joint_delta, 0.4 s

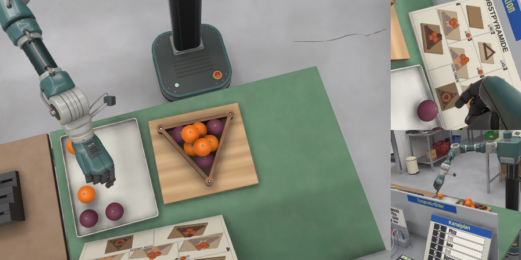R joints 89 72 -103 89 65 -30 -1, 634 -412 158, 31 -32 -90, 87 47 13, 40, tips 15 9 124, 14 84 125, 7 43 74, -10 40 66, -22 39 60. Torso joints 767. Base. Camera 813 -194 1100, -24 6 -97, 25 97 0

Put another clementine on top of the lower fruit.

R443466492352551588468501t500500500i500500500m500500500r500500500l501500500 B500500500
